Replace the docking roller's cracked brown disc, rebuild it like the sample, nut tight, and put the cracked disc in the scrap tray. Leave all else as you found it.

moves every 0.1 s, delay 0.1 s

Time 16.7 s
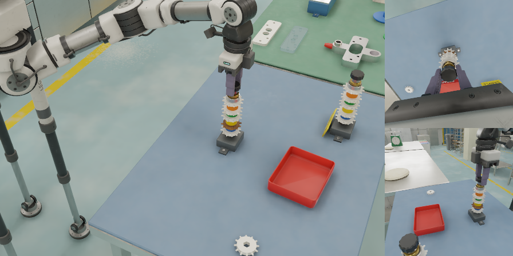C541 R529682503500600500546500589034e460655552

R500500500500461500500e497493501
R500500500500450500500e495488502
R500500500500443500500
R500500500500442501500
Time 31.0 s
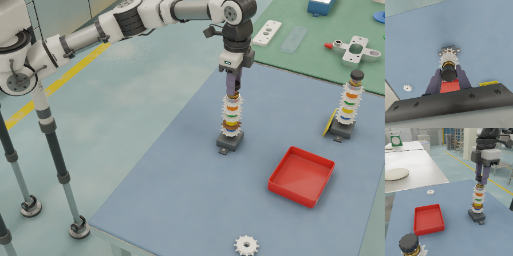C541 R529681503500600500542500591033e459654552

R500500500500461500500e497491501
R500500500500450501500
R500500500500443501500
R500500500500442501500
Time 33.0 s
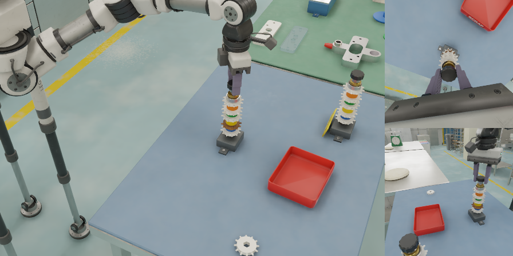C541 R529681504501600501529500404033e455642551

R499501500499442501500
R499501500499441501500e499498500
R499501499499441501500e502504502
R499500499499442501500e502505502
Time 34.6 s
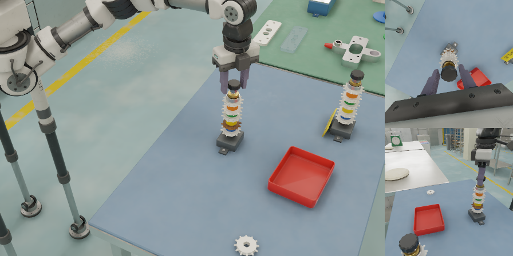C541 R529681504500600500593500537046e453639550

R500500500500557499500
R500499500499558499500
R500500500499558500500
R500500500500558500500
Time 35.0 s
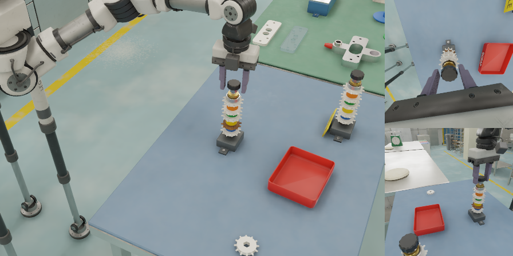C541 R529681504500600500592500460046e454642551

R500500499500558499500
R500501500500558499500
R500500500500558499500
R500500500500559500500
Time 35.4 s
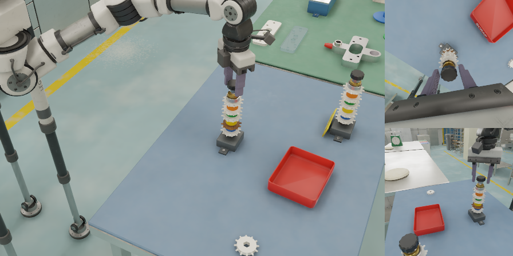C541 R529681504500600500534500406046e456645551

R500500500500559500500
R500500500500558500500
R500500500500558499500
R500500500499558499500
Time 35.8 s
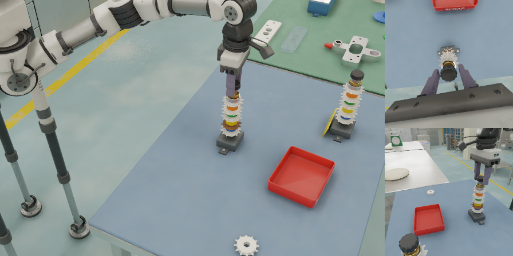C541 R529681503500600501454500411046e457647551

R500500500499558500500
R500500500500558500500
R500500500500558499500
R500500501500558499500
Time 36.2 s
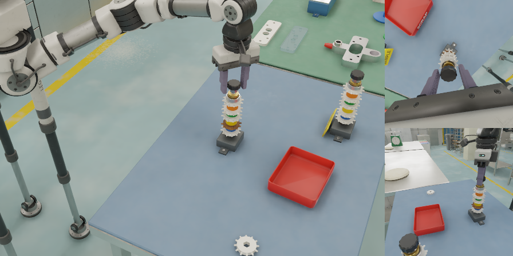C541 R529681503500600500404500472046e458650552

R500500501500558500500
R500500499500558500500
R501501499500558500500
R500500500500558499500
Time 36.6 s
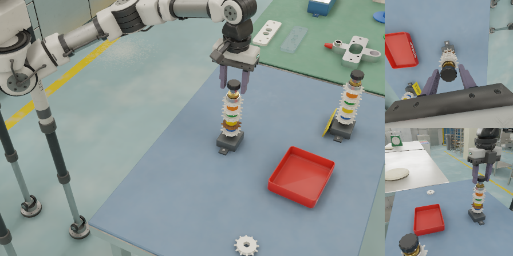C541 R529681503500600500414500551046e458652552

R500500500500558499500
R500500500500558499500
R500500500500558500500
R500500500500557500500
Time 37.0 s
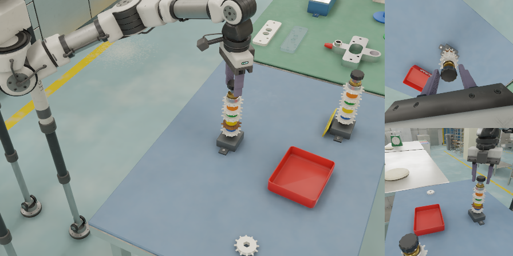C541 R529681503500600500478500598046e459653552

R500500500500546500500
R500500500500533500460
R500500500500520500460
R500500500500510500460
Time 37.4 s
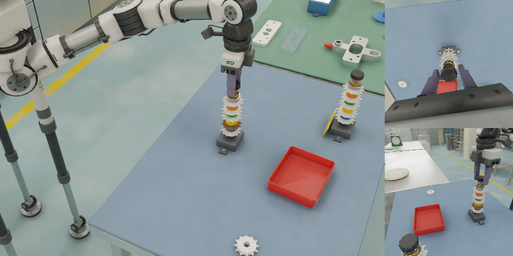C541 R529681503500600500536500593046e459654551

hold
R500500500500501500460
hold
hold
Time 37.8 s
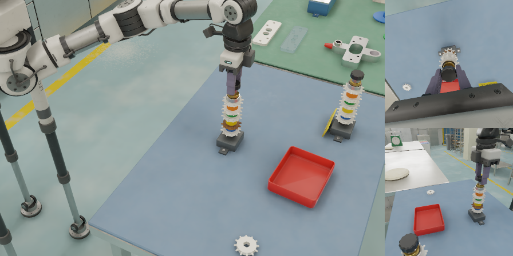C541 R529681503500600500541500591033e459654551

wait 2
R500500500500489500500
R500500500500476500500
R500500500500461500500
R500500500500449500500
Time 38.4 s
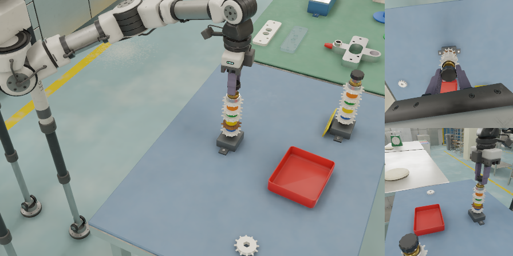C541 R529681503500600500527500596033e459654551

R500499500500443501500
R500499500500441501500
R500499500500441501500
R500499500500440501500
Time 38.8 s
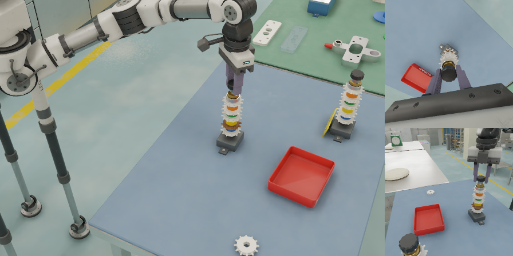C541 R529681503500600500454500589033e459653552

R500499500500440501500
R500499500500441501500
R500499500500441501500
R500498500500441501500
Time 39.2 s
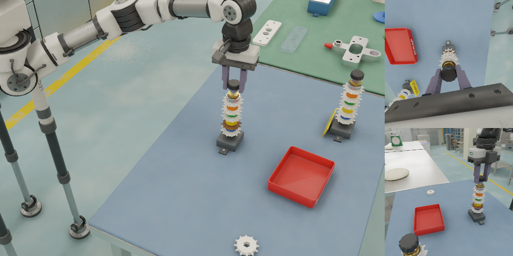C541 R529681503501600500403501525033e458651552

R499498500500441501500
R499498500499443502500
R500498500499453501500
R500499500500466501500
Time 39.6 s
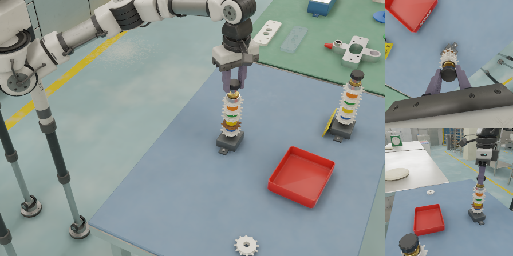C541 R529680503500600500415500447033e457649552

R500500500501482500500
hold
hold
hold
